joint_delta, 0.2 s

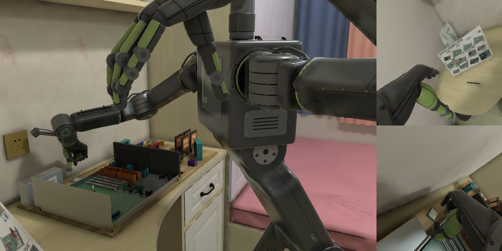R joints 47 42 -52 70 27 -104 118, 503 -448 65, 0 0 -100, -20 -98 0, 28, tips 16 17 108, 16 78 110, 6 44 74, -10 40 65, -21 39 59. L joints 89 104 -41 120 104 -96 21, 284 429 473, 0 -2 -100, -100 0 0, 96, tips 15 12 123, 21 -106 124, 4 -106 125, -13 -107 122, -28 -104 102. Torso joints 458. Base. Camera 356 795 531, -23 -94 -25, -97 24 -1

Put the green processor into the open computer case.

R483477511436493522535492t501507499i502492495m500500498r500501498l500500498 B500500500
